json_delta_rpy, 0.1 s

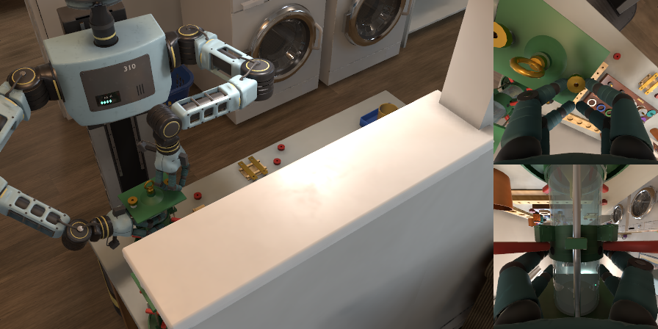R 414 -31 155, -16 95 -27, -99 -17 0, 67, tips 19 -41 130, 19 43 131, -19 39 131, -19 -37 131. L 418 39 243, 0 0 -100, -67 74 0, 20, tips 19 19 131, 19 -18 131, -19 -8 128, -19 8 128. Base. Camera 1428 -197 1343, -64 29 -71, 42 91 -2

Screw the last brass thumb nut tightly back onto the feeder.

{"right": {"grip": 0.47}, "left": {"position": {"x": -3.3, "y": 2.4, "z": 0.0}, "rotation": {"roll": 0.1, "pitch": 0.4, "yaw": 10.8}, "grip": 0.22, "thumb": {"thumb_x": 0.0, "thumb_y": 2.6, "thumb_z": 0.0}, "index": {"index_x": 0.0, "index_y": -3.2, "index_z": 0.0}, "middle": {"middle_x": 0.0, "middle_y": -2.1, "middle_z": 0.4}, "ring": {"ring_x": 0.0, "ring_y": 2.1, "ring_z": 0.4}}}
